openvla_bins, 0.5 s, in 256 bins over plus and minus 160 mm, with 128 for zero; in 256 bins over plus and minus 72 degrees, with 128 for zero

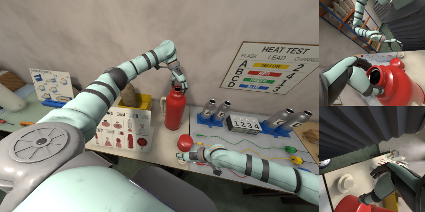R 143 272 589, -3 28 96, -99 9 -6, 60, tips 13 3 104, 17 75 105, 3 75 105. L 104 -94 596, 2 66 75, -70 -52 48, 51, tips 14 -8 104, 19 -72 105, 3 -71 105. Base. Head 27 47. Camera 742, -2 -66 -75

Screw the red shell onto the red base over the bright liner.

128 128 128 128 128 128 190 128 128 128 128 128 128 128 128 128 128 128 126 128 127 127 170 124 167 142 129 100 135 128 113 131 128 128 128 128 128
